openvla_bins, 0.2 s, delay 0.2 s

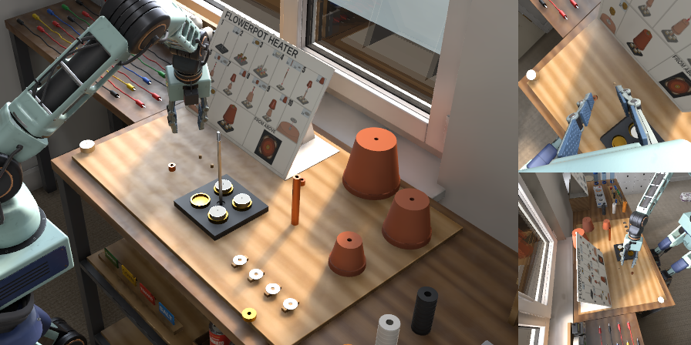R -174 -122 1876, -8 56 82, 97 -14 19, 53. Base. Camera 1217, 0 -78 -62

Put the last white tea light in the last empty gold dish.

94 121 143 125 148 146 97 128 128 128
